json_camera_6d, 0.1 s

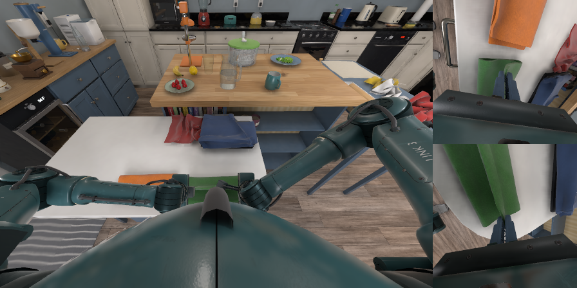R 97 170 564, 0 20 98, 0 -98 20, 4. L -117 175 559, 0 21 98, 0 -98 21, 4. Base. Head 0 49. Camera 1401, 0 -66 -75
{"right": {"position": [0.097, 0.170, 0.564], "rotation": [-1.000, -0.002, -0.005, 0.001, -0.979, 0.204], "gripper": 0.004}, "left": {"position": [-0.117, 0.175, 0.559], "rotation": [-1.000, 0.000, -0.001, 0.000, -0.978, 0.209], "gripper": 0.004}, "base": [0.000, 0.000, 0.000], "head": [0.001, 0.852]}

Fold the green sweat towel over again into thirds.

{"right": {"position": [0.097, 0.190, 0.571], "rotation": [-1.000, -0.001, -0.006, 0.000, -0.991, 0.135], "gripper": 0.000}, "left": {"position": [-0.117, 0.194, 0.566], "rotation": [-1.000, 0.000, -0.001, 0.000, -0.990, 0.144], "gripper": 0.000}, "base": [0.000, 0.000, 0.000], "head": [0.001, 0.851]}
